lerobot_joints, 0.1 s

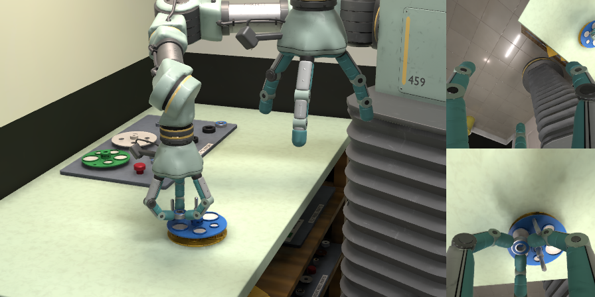R joints 92 52 -108 106 -119 88 41, 472 -293 844, 0 0 -100, -98 22 0, 24, tips 0 -20 131, 18 9 132, -17 10 132. L joints 118 14 -99 78 -101 115 -65, 517 44 1122, 0 0 -100, 0 -100 0, 142, tips 0 82 147, 71 -41 147, -71 -41 147. Torso joints 339. Base. Camera 1269 656 1430, -65 -68 -34, -72 69 -1
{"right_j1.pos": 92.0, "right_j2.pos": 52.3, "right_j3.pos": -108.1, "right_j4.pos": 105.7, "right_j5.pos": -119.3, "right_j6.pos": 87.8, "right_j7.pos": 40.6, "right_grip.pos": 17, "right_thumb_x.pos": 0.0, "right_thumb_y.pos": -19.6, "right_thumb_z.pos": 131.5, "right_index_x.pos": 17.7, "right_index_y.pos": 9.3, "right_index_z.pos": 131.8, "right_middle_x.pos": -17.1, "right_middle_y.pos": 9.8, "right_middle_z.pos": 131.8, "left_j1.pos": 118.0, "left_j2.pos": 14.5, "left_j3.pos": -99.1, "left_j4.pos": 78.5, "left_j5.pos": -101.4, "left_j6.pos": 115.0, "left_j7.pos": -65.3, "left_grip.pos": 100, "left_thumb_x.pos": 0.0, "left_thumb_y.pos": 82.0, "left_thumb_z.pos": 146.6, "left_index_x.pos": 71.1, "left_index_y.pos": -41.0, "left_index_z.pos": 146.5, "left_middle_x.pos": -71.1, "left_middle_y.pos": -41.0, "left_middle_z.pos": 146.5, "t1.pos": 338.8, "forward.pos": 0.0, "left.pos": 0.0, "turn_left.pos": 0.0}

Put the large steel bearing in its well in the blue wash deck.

{"right_j1.pos": 91.5, "right_j2.pos": 52.2, "right_j3.pos": -108.2, "right_j4.pos": 105.6, "right_j5.pos": -119.5, "right_j6.pos": 87.4, "right_j7.pos": 40.7, "right_grip.pos": 6, "right_thumb_x.pos": 0.0, "right_thumb_y.pos": -17.4, "right_thumb_z.pos": 130.3, "right_index_x.pos": 13.8, "right_index_y.pos": 8.2, "right_index_z.pos": 129.5, "right_middle_x.pos": -12.7, "right_middle_y.pos": 7.4, "right_middle_z.pos": 129.6, "left_j1.pos": 118.0, "left_j2.pos": 14.4, "left_j3.pos": -99.1, "left_j4.pos": 78.4, "left_j5.pos": -101.4, "left_j6.pos": 115.0, "left_j7.pos": -65.4, "left_grip.pos": 100, "left_thumb_x.pos": 0.0, "left_thumb_y.pos": 82.0, "left_thumb_z.pos": 146.6, "left_index_x.pos": 71.1, "left_index_y.pos": -41.0, "left_index_z.pos": 146.5, "left_middle_x.pos": -71.1, "left_middle_y.pos": -41.0, "left_middle_z.pos": 146.5, "t1.pos": 338.8, "forward.pos": -0.1, "left.pos": -0.1, "turn_left.pos": 0.0}
